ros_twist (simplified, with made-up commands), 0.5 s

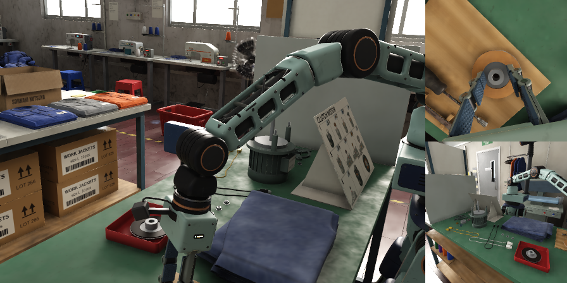R 390 620 42, 9 15 -98, 84 -54 0, 47. Base. Camera 64 1067 520, 48 -82 -31, -86 -51 5

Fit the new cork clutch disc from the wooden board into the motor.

twist: {linear: {x: 0.000, y: 0.000, z: -0.001}, angular: {x: 0.00, y: 0.00, z: 0.00}}
gripper: {position: 0.007}
cmd_vel: {linear: {x: 0.000, y: 0.000}, angular: {z: 0.000}}
